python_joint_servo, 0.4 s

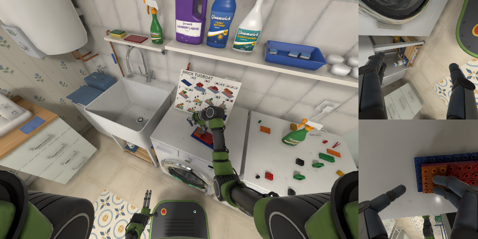R joints -5 15 103 32 -86 138, 584 -111 895, 5 6 -100, -58 -81 -8, 50, tips 0 -32 130, 12 36 136, -12 36 136. L joints -7 -34 74 -2 -34 8, 202 220 512, 72 0 -69, -69 0 -72, 126, tips 0 75 145, 12 -74 147, -12 -74 147. Torso joints 595. Base. Head 0 52. Camera 107 0 1595, 62 0 -78, 0 -100 0
right.servo_j([-0.084, 0.263, 1.799, 0.564, -1.505, 2.403])
right.gripper.move(0.050)
right.move_thumb(0.000, -0.032, 0.130)
right.move_index(0.012, 0.036, 0.136)
right.move_middle(-0.012, 0.036, 0.136)
left.servo_j([-0.121, -0.595, 1.286, -0.027, -0.587, 0.142])
left.gripper.move(0.126)
left.move_thumb(0.000, 0.075, 0.145)
left.move_index(0.012, -0.074, 0.147)
left.move_middle(-0.012, -0.074, 0.147)
torso.move(0.595)
base.move(0.000, 0.000, 0.000)
head.move(0.001, 0.899)

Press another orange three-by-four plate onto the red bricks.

right.servo_j([-0.082, 0.282, 1.840, 0.568, -1.552, 2.434])
right.gripper.move(0.046)
right.move_index(0.012, 0.031, 0.131)
right.move_middle(-0.012, 0.031, 0.131)
left.servo_j([-0.122, -0.593, 1.283, -0.027, -0.585, 0.144])
